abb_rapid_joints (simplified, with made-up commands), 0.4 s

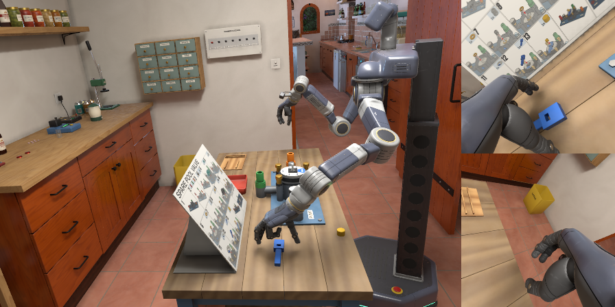R joints -30 42 1 95 -35 -112 39, 516 -70 170, 0 0 -100, 86 -51 0, 35, tips 15 22 124, 24 72 126, 6 72 125, -9 40 66, -22 39 60. L joints 100 69 -73 38 95 -60 -59, 279 759 30, 1 1 -100, -96 -27 -1, 96, tips 15 12 123, 23 -106 124, 6 -106 126, -10 -40 66, -21 -39 59. Torso joints 567. Base. Camera -44 1603 659, 45 -83 -34, -89 -44 -10
T_ROB_R: MoveAbsJ [-30.1,42.2,1.5,95.0,-35.1,-111.9,39.0], v10, fine, tool0;
T_ROB_R: g_MoveTo 35.1;
T_ROB_R: Set_thumb [14.7,21.7,124.1];
T_ROB_R: Set_index [24.0,71.8,125.7];
T_ROB_R: Set_middle [5.7,71.9,125.0];
T_ROB_R: Set_ring [-9.5,39.9,66.0];
T_ROB_R: Set_little [-21.6,38.7,59.7];
T_ROB_L: MoveAbsJ [99.9,68.6,-72.7,38.1,95.0,-59.9,-58.6], v10, fine, tool0;
T_ROB_L: g_MoveTo 96.0;
T_ROB_L: Set_thumb [14.9,12.3,123.0];
T_ROB_L: Set_index [23.4,-105.9,124.2];
T_ROB_L: Set_middle [6.0,-106.2,125.5];
T_ROB_L: Set_ring [-10.0,-40.3,66.0];
T_ROB_L: Set_little [-21.1,-39.3,59.4];
Set_torso [566.8];
Set_base [0.0,0.0,0.0];

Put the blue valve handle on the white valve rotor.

T_ROB_R: g_MoveTo 34.6;
T_ROB_R: Set_thumb [14.8,21.7,124.1];
T_ROB_R: Set_index [23.9,71.7,125.7];
T_ROB_R: Set_middle [5.8,72.0,124.9];
T_ROB_R: Set_little [-21.4,38.7,59.9];
T_ROB_L: MoveAbsJ [99.9,68.3,-72.6,37.9,94.9,-59.8,-58.7], v10, fine, tool0;
T_ROB_L: g_MoveTo 81.6;
T_ROB_L: Set_thumb [14.9,0.3,124.0];
T_ROB_L: Set_index [23.4,-90.9,125.2];
T_ROB_L: Set_middle [6.0,-94.2,124.5];
T_ROB_L: Set_ring [-10.0,-40.3,65.6];
T_ROB_L: Set_little [-20.8,-39.2,59.4];
